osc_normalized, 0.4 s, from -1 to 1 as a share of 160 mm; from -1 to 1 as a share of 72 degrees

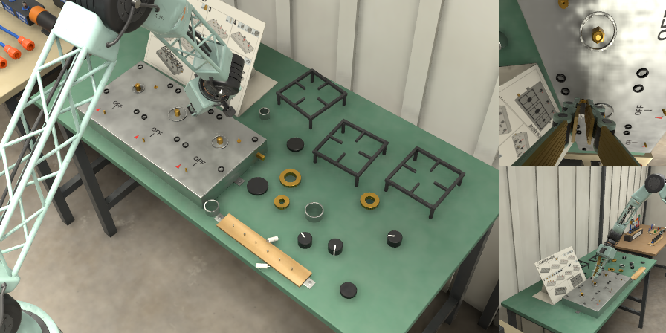R 837 249 95, 14 56 -82, -97 24 0, 10. Camera 22 -810 1435, 43 46 -78, 67 -74 -6

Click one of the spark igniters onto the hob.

[0.001, 0.000, -0.041, 0.000, 0.000, 0.000, 1.00]
